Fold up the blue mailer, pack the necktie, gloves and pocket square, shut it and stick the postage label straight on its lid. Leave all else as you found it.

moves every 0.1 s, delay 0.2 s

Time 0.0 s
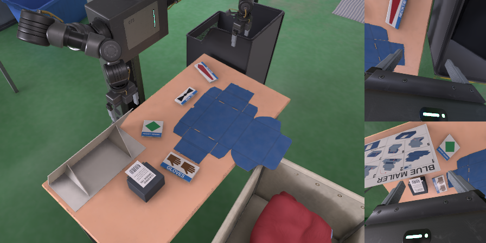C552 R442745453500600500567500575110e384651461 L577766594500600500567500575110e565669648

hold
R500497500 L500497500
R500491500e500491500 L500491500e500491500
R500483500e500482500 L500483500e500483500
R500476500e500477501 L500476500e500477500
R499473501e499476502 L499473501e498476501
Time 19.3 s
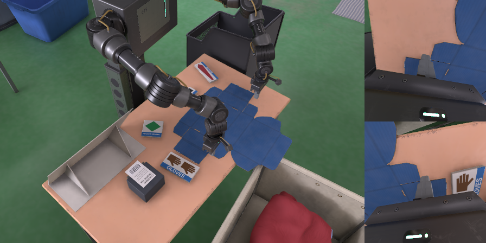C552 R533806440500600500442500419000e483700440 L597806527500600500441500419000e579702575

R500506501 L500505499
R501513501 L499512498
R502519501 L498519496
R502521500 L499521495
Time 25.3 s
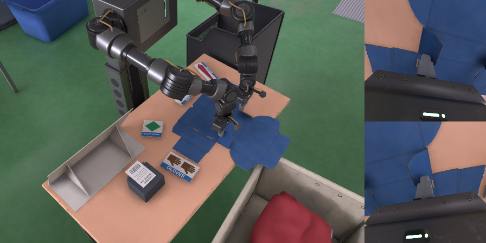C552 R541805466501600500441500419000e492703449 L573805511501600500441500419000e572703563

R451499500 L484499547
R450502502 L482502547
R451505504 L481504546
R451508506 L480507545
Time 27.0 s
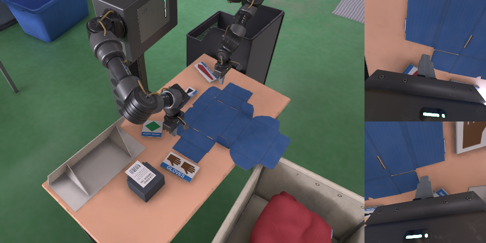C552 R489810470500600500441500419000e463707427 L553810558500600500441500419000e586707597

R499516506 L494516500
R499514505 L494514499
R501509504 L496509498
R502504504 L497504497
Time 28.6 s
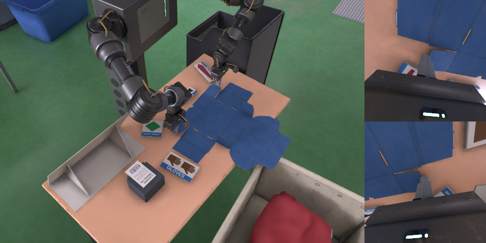C552 R491810475499600499441499419000e468708429 L549811556501600501441501419000e584708592

R507486509e509488504 L493486489e499488489
R501491501 L498491498
R494497491 L506497508
R489508484 L512508516
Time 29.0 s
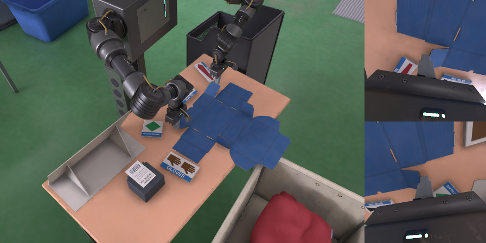C552 R493804478500600499441499419000e470704430 L547804553501600501441501419000e584703589

R488519484 L512518516
R492527490 L507527511
R499527498 L502527502
R504519504 L497520495
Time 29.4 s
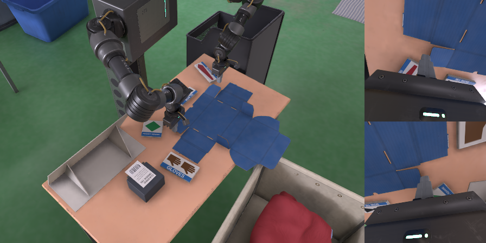C552 R489808473500600500441500419000e464706427 L551808558500600500441500419000e586705596

R506509507 L494509492
R505496508 L494496492
R504488508 L494488493
R505484507 L495484494
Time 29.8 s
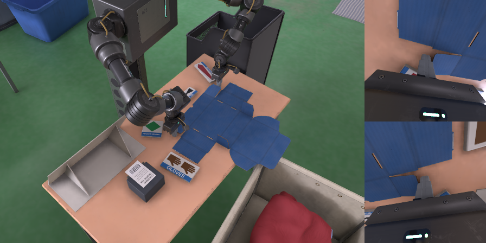C552 R490816473500600500441500419000e465712429 L550816557500600500441500419000e584712595

R505485507 L495485493
R507485509e511486503 L494486491
R508486511 L492486489
R509487513 L490486487
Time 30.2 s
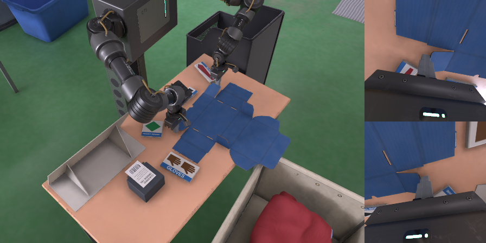C552 R492810476500600500441500419000e469708430 L548810554500600500441500419000e584708591

R510489515 L489488485e494491480
R513491518 L487491482e493492477
R513493518 L487494482
R508495511 L491496488
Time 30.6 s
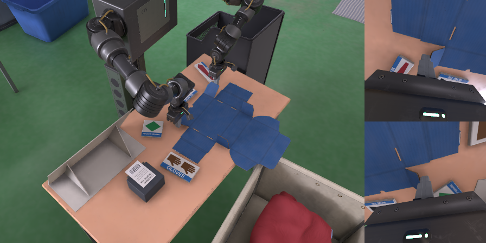C552 R495804481500600500441500419000e475704434 L544804549500600500441500419000e582704583

R503498505
hold
hold
hold
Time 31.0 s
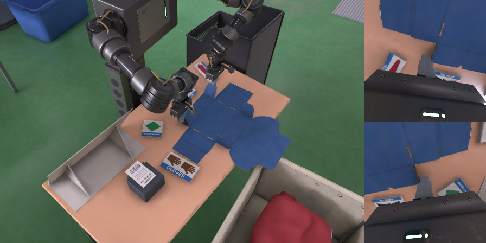C552 R498803485500600500441500419000e478704436 L541803545500600500441500419000e581703580

R506500509 L494499491
R512501518 L488500482
R516505523 L484505478
R515511521 L485511479
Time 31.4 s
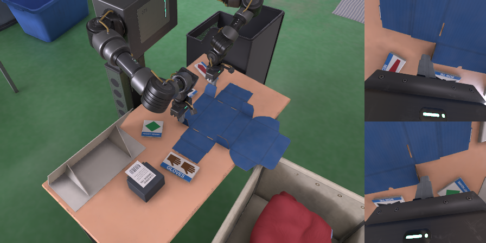C552 R500803488500600500441500419000e482704439 L540803543500600500441500419000e579704576

R514516518 L487516482
R511519515 L489519485
R507519510 L492519490
R505518507 L495518492
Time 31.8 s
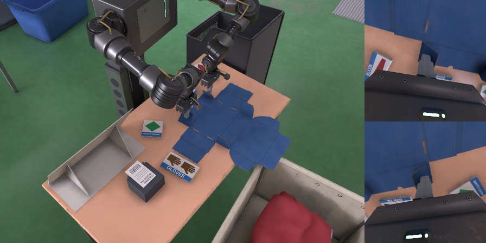C552 R506807496500600500441500419000e488710446 L534808535500600500441500419000e574709568

R503513504 L497514496
R502507502
R503492498 L496492503
R505478495500501500530 L494479507500498500540
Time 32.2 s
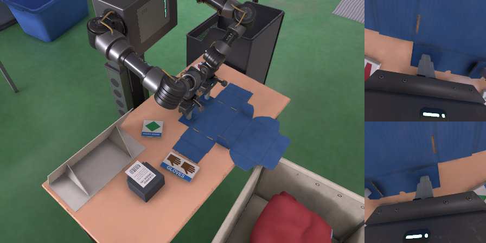C552 R507813498500600500441500419000e489714449 L532814532500600500441500419000e572713566

R508473493500506500500e501476494 L492477508499493500540
R509478493500511500500 L491483508499487500540
R511487494500516500500 L491491507498483500540
R511492494500519500500 L491495506498481499529e499498497
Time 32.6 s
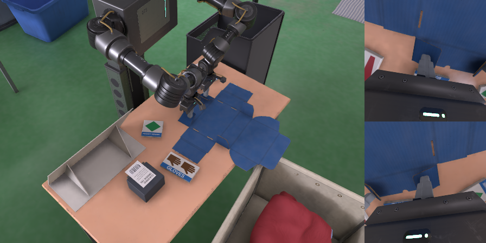C552 R510806496500600500437500422012e489707447 L530807535500600499447499415006e573709567

R511495494500520500500 L491497505498481500500
R511495495500520500500 L491497504498481500500
R511495495500520500500 L491498506498480500500
R511495495500519500500 L491497506497480499500
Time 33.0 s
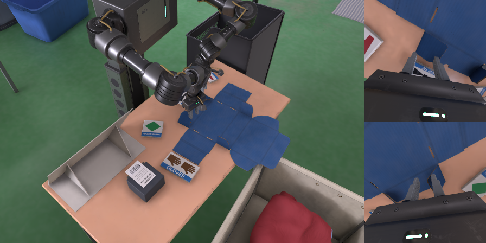C552 R514803494500600500421500438030e489706446 L527805537501600497467497406042e573709566

R511496495500519500500 L492497506497481499500
R511498494500520500540 L492498506498481500500e495497492
R510499494500520500540 L492499507498481500500e495496491
R510500495500519500540 L493499507498481500500
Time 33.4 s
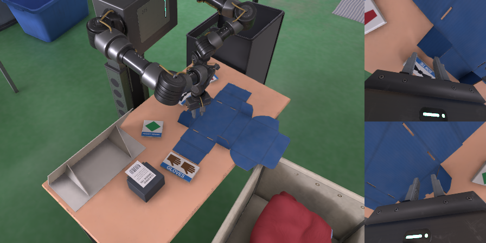C552 R519801492500600500407500463030e489705446 L523804539503600493495493400042e572711565

R510502495500519500540 L493499508498480500500e494498491
R510503495500519500540 L494500508498480499500e491491484
R509504494500520500532 L495500508498480499500e489492484
R509505494500520500500 L495500508498481500500e492498490
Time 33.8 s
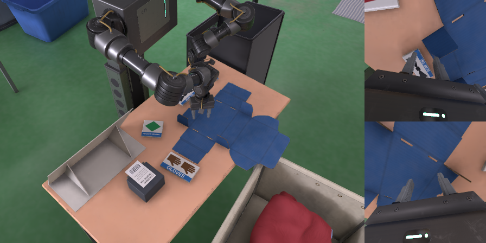C552 R523801489500600500400500493076e489707447 L520803542506599491526490404042e569709560

R508507494500520500500 L495501509498481500500
R508508495499519500500 L496502510498481500500
R508508495499519500500 L496502510497480500500
R509508494500520499500 L496503510497480499500e490499486
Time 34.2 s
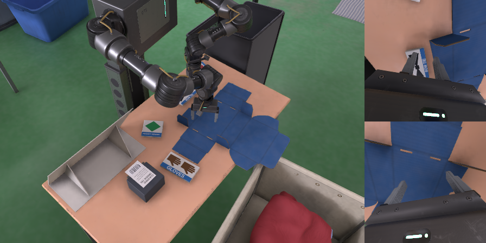C552 R527804487500600501402500522100e489710448 L518804546509599490551487415042e566709556

R508509494500520499500 L497503510498481499500e485493482
R507509494500518500500 L497502509498482499500e487494483
R506507496500514500500 L497501507498485500500
R505504498500510500500 L498501506499490500500
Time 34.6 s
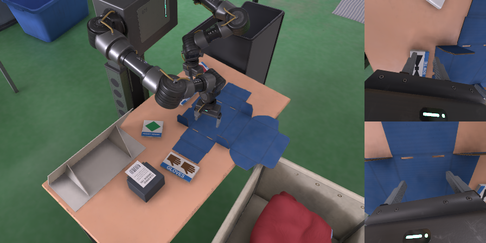C552 R530807485500600500411500545100e489713448 L517805549512599489569484430042e562708552

R502502499500505500500 L499501503500495500500
L500501501500498500500
L500500500
hold
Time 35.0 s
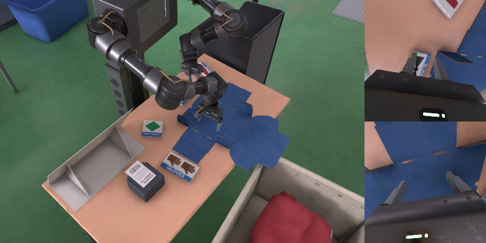C552 R532809484500600500419500558100e489715449 L516805552514598490580483442042e559709549

hold
R500506500 L502501501
R499513500500499500500 L505503501500499500500
R498518500 L509506501
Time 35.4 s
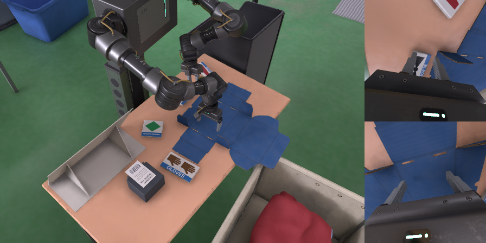C552 R532809483500600500419500558100e489715449 L516805552514598490580483442042e559709549

R499519500500499500500 L511508500500499500500
R499517499e501507504 L510506498
R500513500 L508504497
R499511500 L506502496
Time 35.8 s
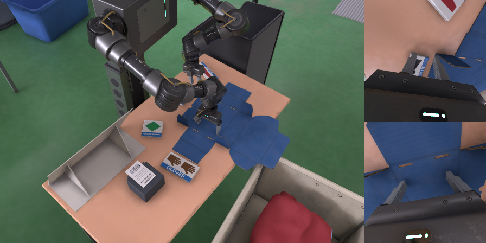C552 R531815483500600500418500557100e488719450 L519807552514598490580483443042e562710553

L507501495
L508497494
L507492495
L507489495
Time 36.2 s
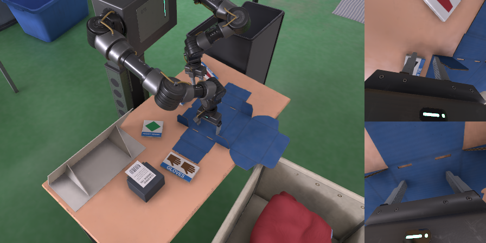C552 R531816483500600500418500557100e489719451 L521808551515598490581482443042e565710556

L508487494
L511487492
L514486490
L516487488
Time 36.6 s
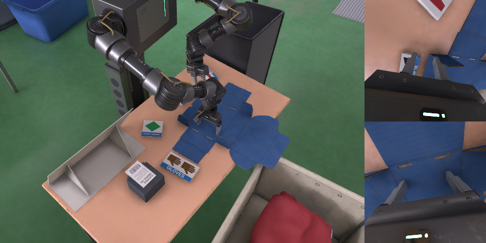C552 R531816483500600500418500557100e489719451 L524804549514598490581483443042e568704558

R499511500 L518489487
R499511500500499500500 L520493486
L522495485e510486511
L522498485e508489510
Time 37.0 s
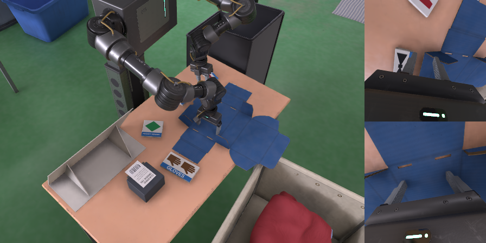C552 R531816483500600500418500558100e489719451 L529799545514599490581483443042e572698562

L523501485e507494511
L522505485e506501511
L520507486
L517509489
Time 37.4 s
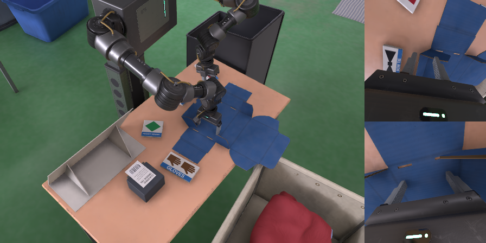C552 R531816483500600500418500558100e489719451 L537797539515598490580482443042e575695566

L515509490500500499500
L511507490496499494500
L508503488493500490500
L498501483494500492500
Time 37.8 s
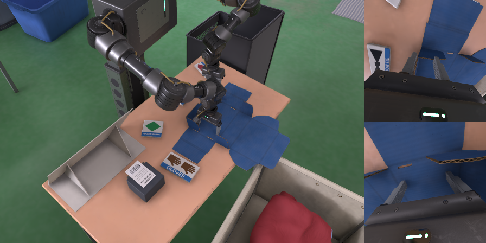C552 R531816483500600500418500558100e489719451 L543799535516598489580481444042e576696568

L491501478498500497500
L484506472503500505500
L482511469507500511517
L488519471509499514500e492510491
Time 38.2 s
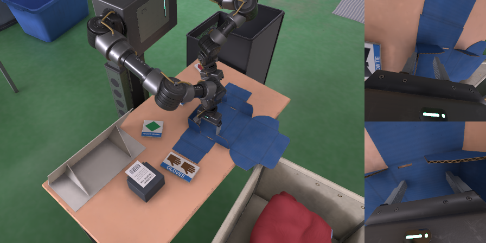C552 R531816483500600500418500558100e489719451 L543799530525595483578470445042e571697561

L495525475509499514535e493517494
L502528480508500512500e494519496
L506528486506500509500
L507524492503500506500
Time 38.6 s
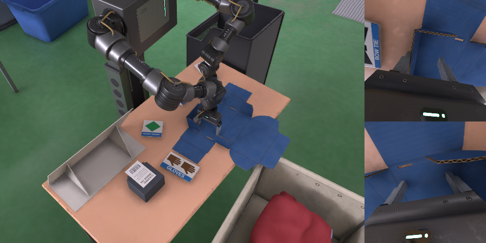C552 R531816483500600500418500558100e489719451 L537807519506600496582493443080e567704557

L505520496502500503500
L504518498
R499510500 L503516498500499500500
R499502500 L502512499
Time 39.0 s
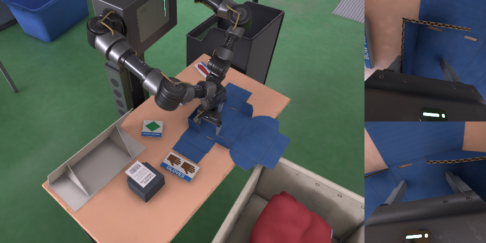C552 R531816483500600500418500558100e489719451 L539815516499600501582502442081e565710556

R499491500 L502512499
R502474498
R506460494
R513459487e502468492
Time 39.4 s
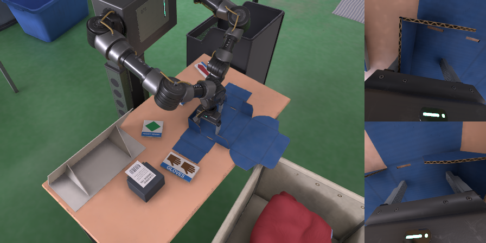C552 R531815484500600500418500557100e489718450 L539816516501600499582499443080e565710556

R520464480e506463497
R525471474e506466500
R525477470e504475501
R524486463e502485501
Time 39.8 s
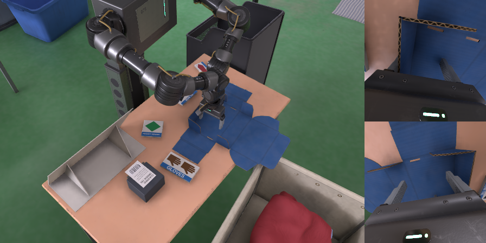C552 R535799479501600500418501557100e490706447 L539816516502600499582498443080e565710556

R521496458
R517508461
R514516469
R508523482
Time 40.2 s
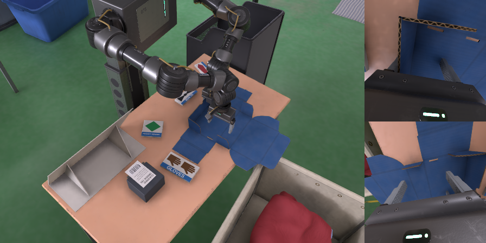C552 R544792463500600500418500557100e492699449 L539816516502600499582498443080e565710556

R504524493
R502517498
hold
hold
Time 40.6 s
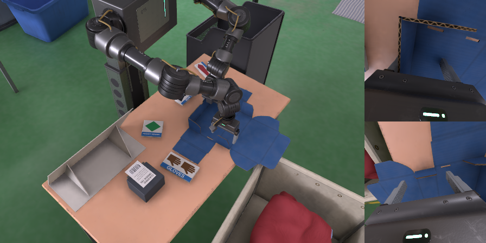C552 R547800457500600500418500557100e493704451 L539816516502600499582498443080e565710556

hold
hold
hold
R503503498
R504504497
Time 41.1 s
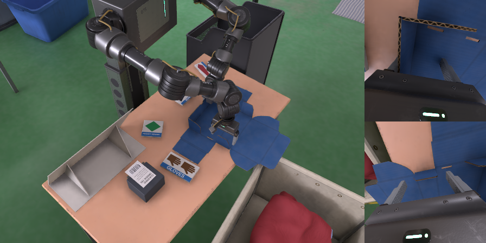C552 R547800457500600500418500557100e493705451 L539816516502600499582498443080e565710556

hold
hold
hold
R501507499
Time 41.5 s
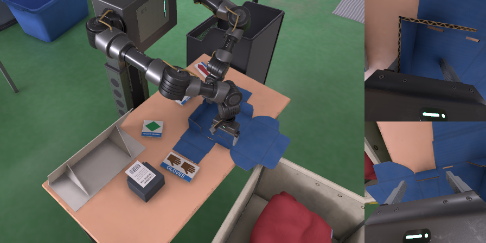C552 R547801457500600500418500557100e493705452 L539816516502600499582498443080e565710556

R500513500
R498522501
R496525501
R494519502500501500500
R493509504
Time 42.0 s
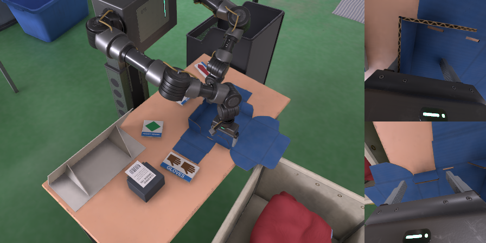C552 R546807458500600500418500557100e493710453 L539816516502600499582498443080e565710556

R494499504
R496494503
R497490502
R495490503
